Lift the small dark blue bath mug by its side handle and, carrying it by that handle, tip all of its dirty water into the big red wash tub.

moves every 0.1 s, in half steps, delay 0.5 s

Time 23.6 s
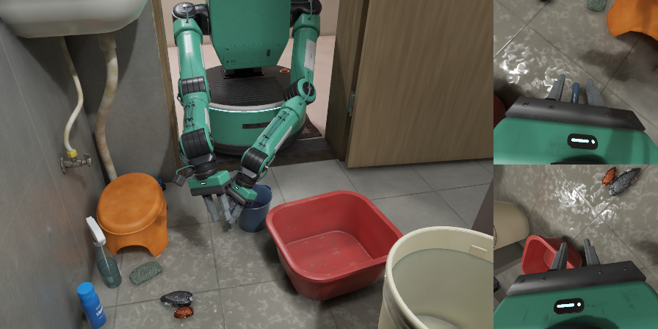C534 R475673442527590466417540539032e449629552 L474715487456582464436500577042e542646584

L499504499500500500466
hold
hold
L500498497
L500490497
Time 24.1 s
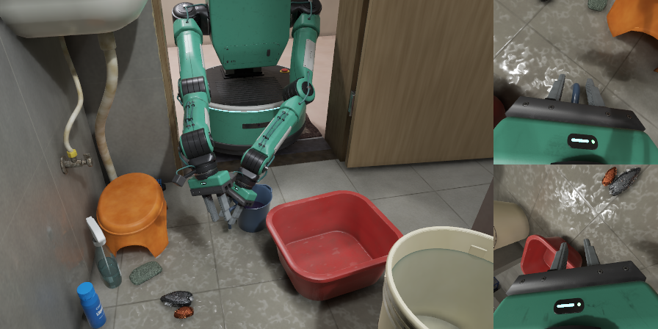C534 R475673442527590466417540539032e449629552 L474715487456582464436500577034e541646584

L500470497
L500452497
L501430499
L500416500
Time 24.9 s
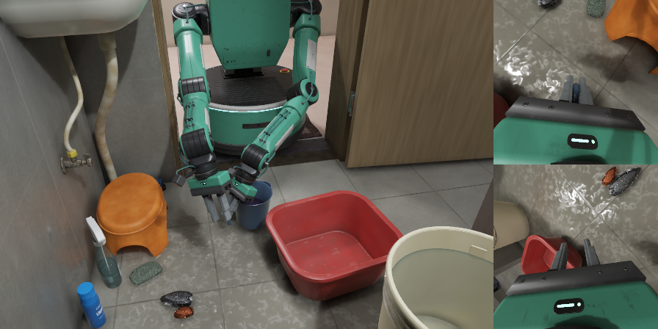C534 R475673442527590466417540539032e449629552 L474707487455581463436500577011e548646584

L501480499
hold
hold
L500502500504500496500
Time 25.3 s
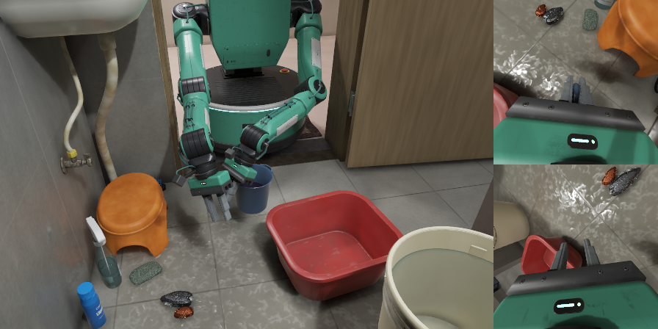C534 R475673442527590466417540539032e449629552 L474688487455581463436500577011e553643581

hold
hold
hold
hold
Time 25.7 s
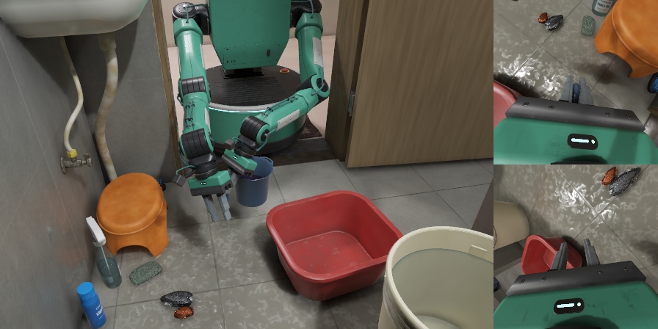C534 R475673442527590466417540539032e449629552 L474685486455581463436500577011e554642581

hold
L503500500
hold
hold
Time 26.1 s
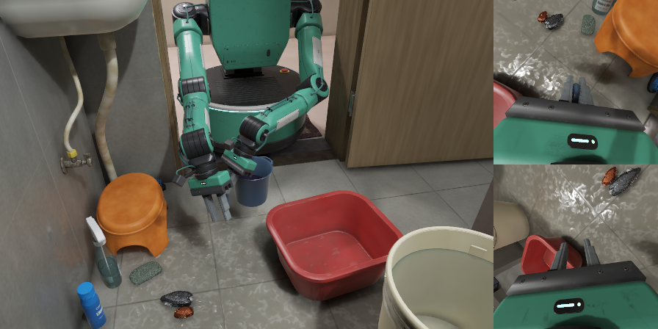C534 R475673442527590466417540539032e449629552 L474685486456582464436500577011e553642581

L501490501
L504478499e513486494
L513458491502496496500e519476488
L526446485503492497500e523472487
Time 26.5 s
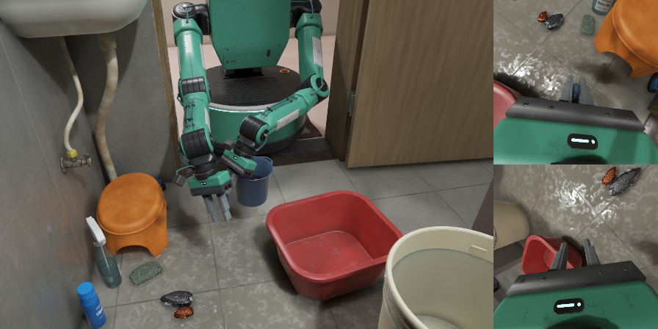C534 R475673442527590466417540539032e449629552 L474685486456582464436500577011e554642581

L551448470503484497500e530472489
L577466458503478497500e539474492
L592484453503476497500e541480495
L596494452501474499500e540484499
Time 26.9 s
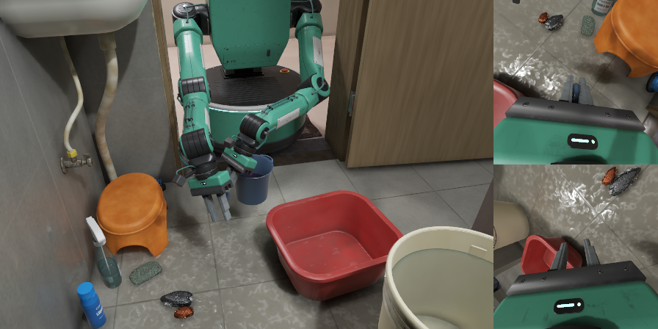C534 R475673442527590466417540539032e449629552 L474682487456582463436500577011e555641580

L595494447497474500500e535486501
L593486442494474503500e533484500
L586478437490476506500e530484500
L582470432484476509500e528486502
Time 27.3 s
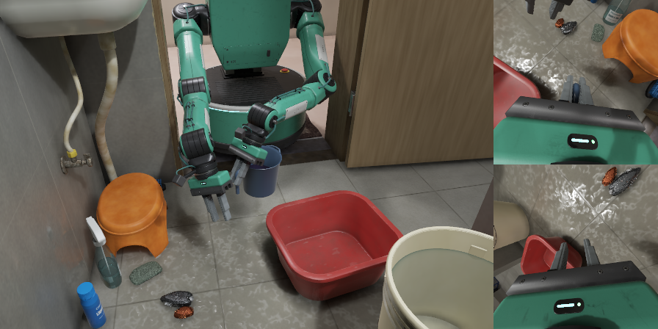C534 R475673442527590466417540539032e449629552 L488672479461582458426500567011e562636577

L579466432478478509500e525488501
L579466432478478509500e523488501
L585466433477478510500e520488501
L584468435475478509500e517488501
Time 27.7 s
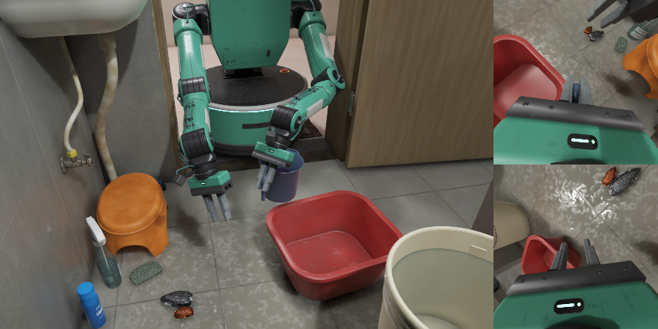C534 R475673442527590466417540539032e449629552 L508669467468578447414500552011e569634577

L586468440474478507500e515486502
L587470444473480506500e513488499
L588470448471480507500e511490501
L585474454473480506500e506492500
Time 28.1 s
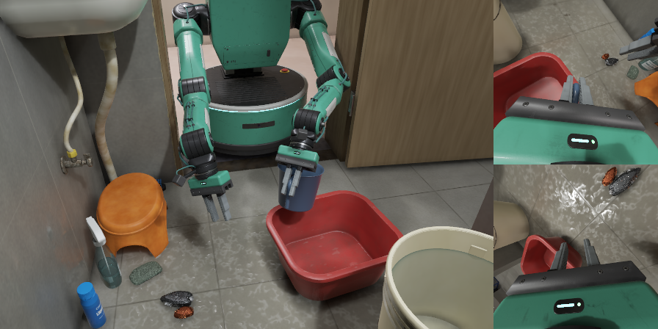C534 R475673442527590466417540539032e449630552 L525662451472564429407500537011e572632577

L576480465473482503500e504496499
L567484473476486503500
L553488482479488503500
L540490488483490502500
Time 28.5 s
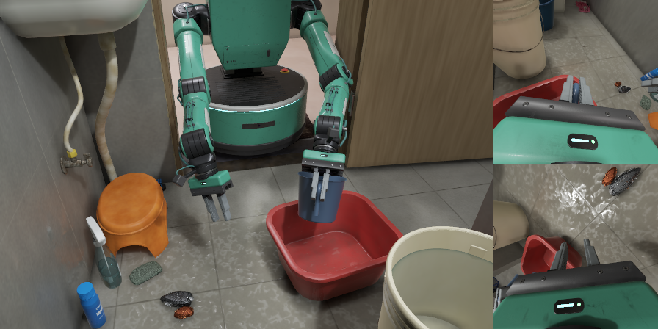C534 R475673442527590466417540539032e449629552 L544654438481545413402501522011e574630576

L529494490484494501500
L522496494487496501500
L516498497490496501500
L514498498490494501500
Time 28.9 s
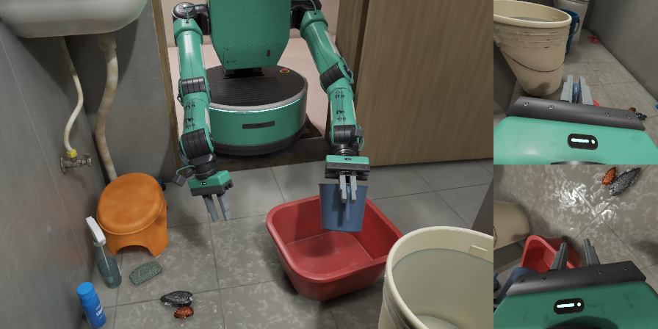C534 R475673442527590466417540539032e449629552 L560649432491524403400501510011e574630576

L511498501487494501500
L510500502487496501500
L508500503489496502500
L507500505487496501500
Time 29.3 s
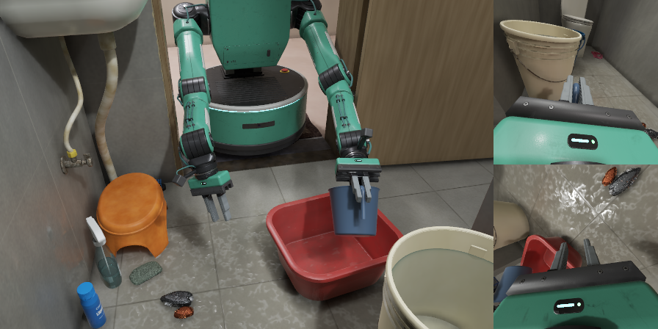C534 R475673442527590466417540539032e449629552 L566648431495512401400501505011e572632577

L503502506487496501500
L501502507487498501500
L500502508487498501500
L498500510487498501500
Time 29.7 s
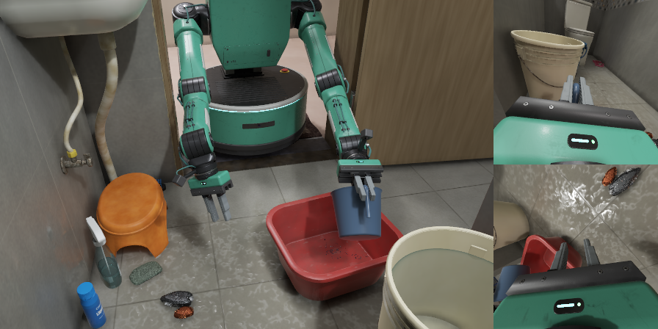C534 R475673442527590466417540539032e449629552 L568646432498502400400501502011e568636578

L497502511486498499500
L497502511486498499500
L495502512486500499500
L494500514484500501500
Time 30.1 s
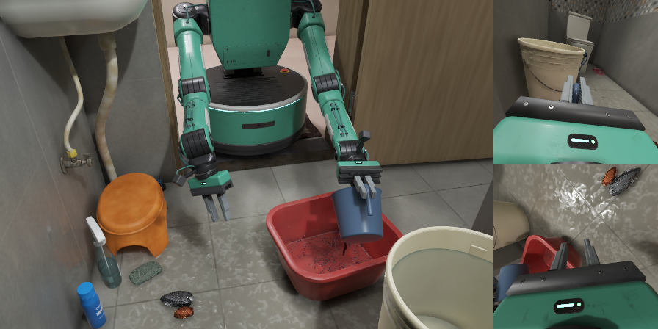C534 R475673442527590466417540539032e449629552 L569646434501491400400501499011e566640580

L495500515484500501500
L494500514486500499500
L493500517483500499500
L493498519480500499500
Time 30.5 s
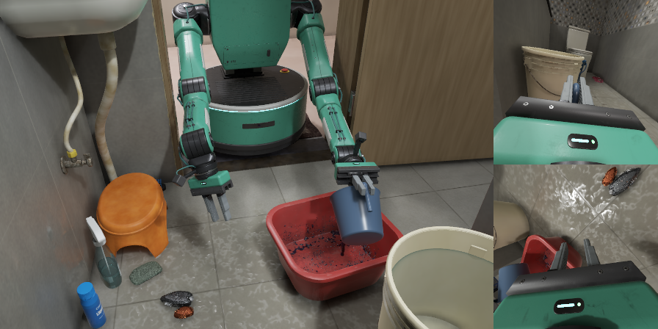C534 R475673442527590466417540539032e449629552 L568645437502480402400501498011e564644582

L493494528476500500500
L491488535470500500500
L489482542466500498500
L490474546463500498500
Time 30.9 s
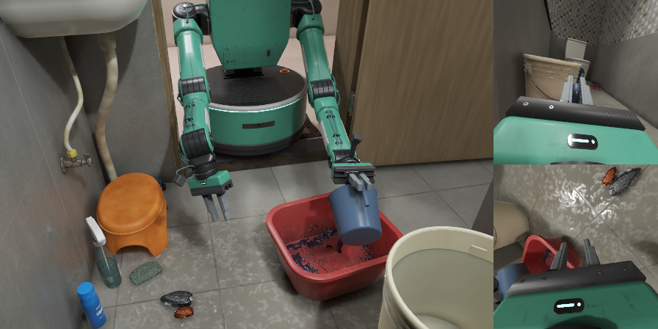C534 R475673442527590466417540539032e449629552 L567645441502469405400501498011e563647584

L493472549465500499500
L493474546467500500500
L497482535475500499500
L497490521483500499500
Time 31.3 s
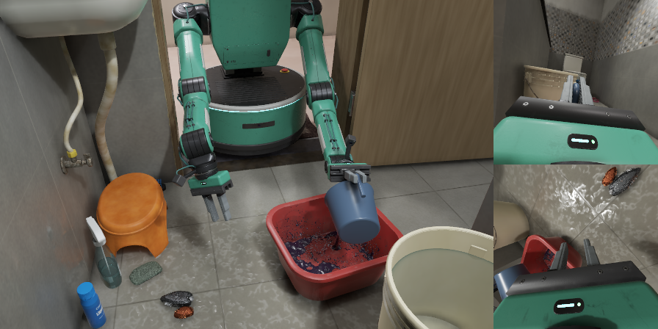C534 R475673442527590466417540539032e449629552 L565642447501453412400501498011e562649585

L500498508
L500502500497500500500
hold
L500504497499500501500
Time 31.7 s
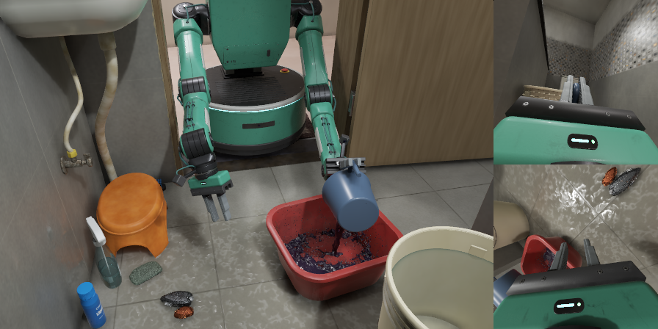C534 R475673442527590466417540539032e449629552 L563635459501430428400501498011e561652588

hold
hold
hold
hold
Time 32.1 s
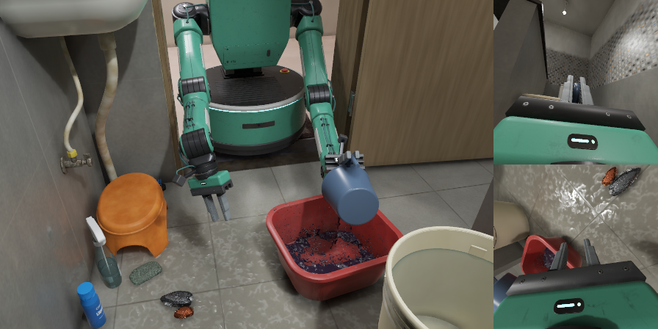C534 R475673442527590466417540539032e449629552 L563634461501426432400501498011e561652588

L500504494499500501500
hold
hold
hold
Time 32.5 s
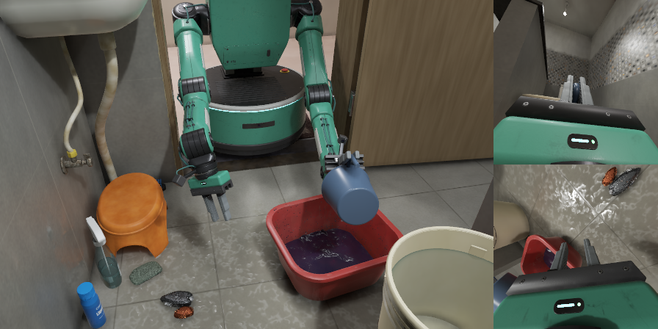C534 R475673442527590466417540539032e449629552 L563634461501426433400500498011e561652587

L500506497
hold
hold
hold
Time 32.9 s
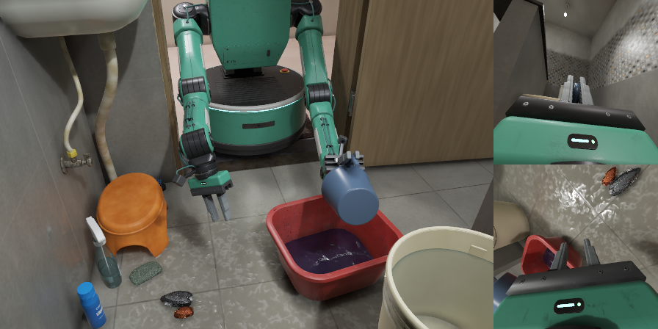C534 R475673442527590466417540539032e449629552 L563634461501426433400500498011e561651586

hold
hold
hold
hold
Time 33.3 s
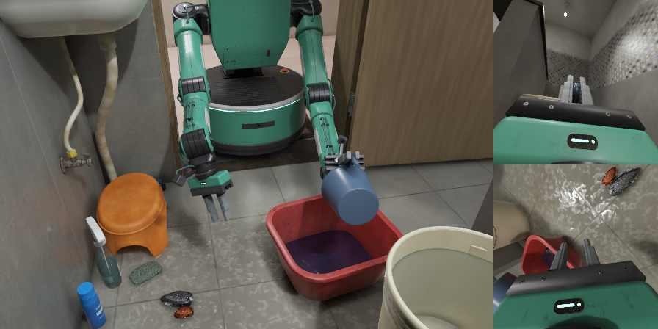C534 R475673442527590466417540539032e449629552 L563634461502426433400500498011e561651586

hold
hold
hold
hold
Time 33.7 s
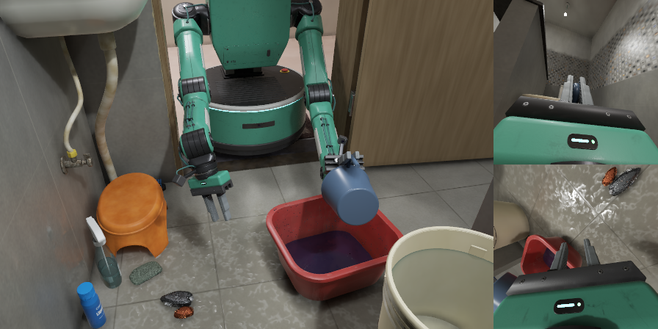C534 R475673442527590466417540539032e449629552 L563634461501426433400500498011e560651586

hold
hold
hold
hold
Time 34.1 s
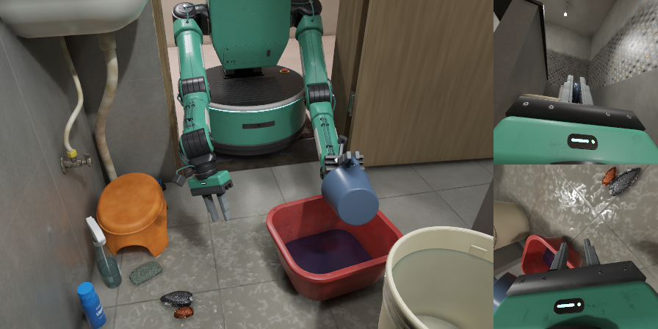C534 R475673442527590466417540539032e449629552 L563634461501426433400500498011e561651586

hold
hold
hold
hold
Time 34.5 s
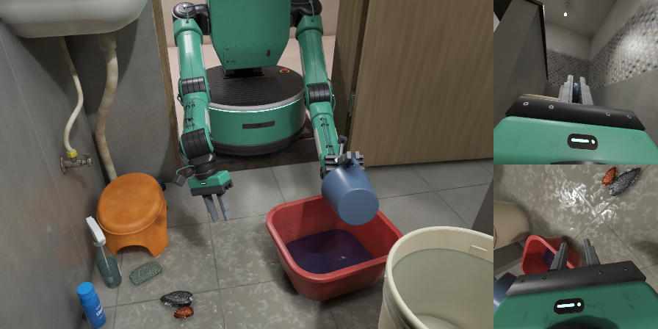C534 R475673442527590466417540539032e449629552 L563634461501426433400500498011e561651586

hold
hold
hold
hold
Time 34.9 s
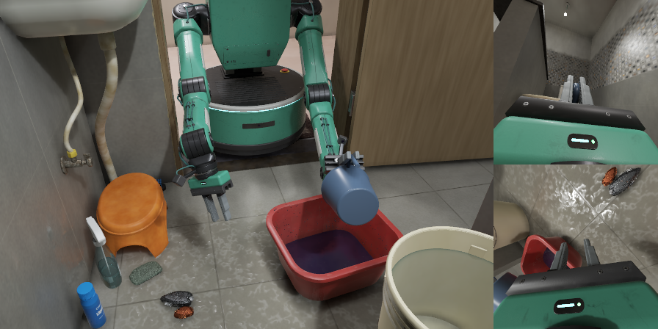C534 R475673442527590466417540539032e449629552 L563634461501426433400500498011e561651586

hold
hold
hold
hold
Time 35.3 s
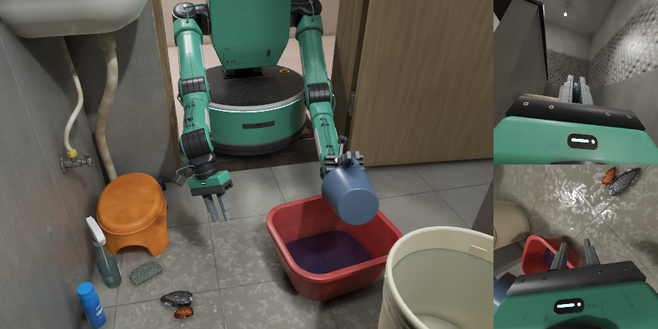C534 R475673442527590466417540539032e449629552 L563634461501426433400500498011e561651586

hold
hold
hold
hold
